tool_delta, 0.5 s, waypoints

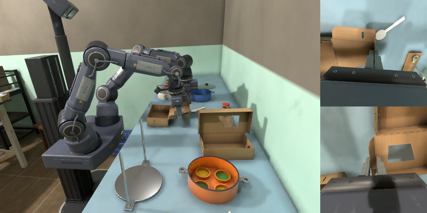R 72 384 809, 12 99 6, 11 -8 99, 16. L 141 376 974, 10 99 -1, 99 -10 -12, 0. Base. Camera 457, -2 38 93, 100 6 0

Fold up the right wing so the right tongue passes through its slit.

R500506497509500500485 L499500500500500500499
